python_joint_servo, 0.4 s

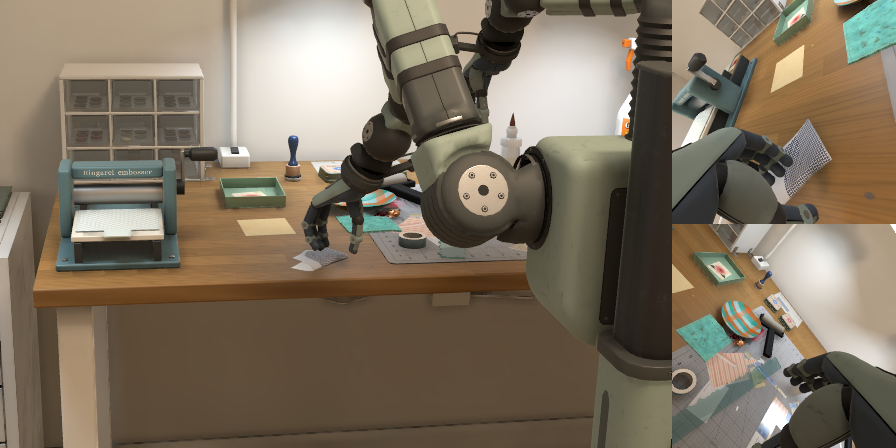R joints 149 -12 59 75 60 -30 0, 509 79 222, 0 0 -100, 100 0 0, 81, tips 13 -10 103, 18 89 104, 3 90 105, -11 90 102. L joints 153 15 11 127 41 1 35, 453 300 38, -3 -4 -100, -70 -71 5, 41, tips 12 -13 104, 18 -67 105, 3 -66 106, -11 -66 102. Torso joints 537. Camera -1148 596 546, 94 -17 -28, -17 -98 2
right.servo_j([2.603, -0.215, 1.027, 1.314, 1.045, -0.518, -0.008])
right.gripper.move(0.081)
right.move_thumb(0.013, -0.010, 0.103)
right.move_index(0.018, 0.089, 0.104)
right.move_middle(0.003, 0.090, 0.105)
right.move_ring(-0.011, 0.090, 0.102)
left.servo_j([2.677, 0.257, 0.196, 2.221, 0.714, 0.023, 0.611])
left.gripper.move(0.041)
left.move_thumb(0.012, -0.013, 0.104)
left.move_index(0.018, -0.067, 0.105)
left.move_middle(0.003, -0.066, 0.106)
left.move_ring(-0.011, -0.066, 0.102)
torso.move(0.537)

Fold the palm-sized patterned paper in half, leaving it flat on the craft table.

right.servo_j([2.603, -0.215, 1.026, 1.313, 1.044, -0.517, -0.008])
left.servo_j([2.820, 0.249, 0.237, 2.239, 0.764, -0.101, 0.589])
left.gripper.move(0.048)
left.move_thumb(0.012, -0.008, 0.105)
left.move_index(0.018, -0.070, 0.105)
left.move_middle(0.003, -0.070, 0.106)
left.move_ring(-0.011, -0.072, 0.102)
